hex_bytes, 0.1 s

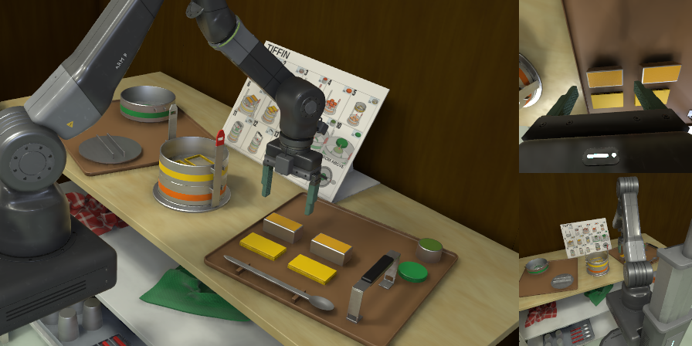R 128 700 1259, 0 100 0, 82 1 -57, 98. Base. Camera 1552, 5 46 89, 100 -10 0

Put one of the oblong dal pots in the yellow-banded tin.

7FF8008248008008001D1800800800
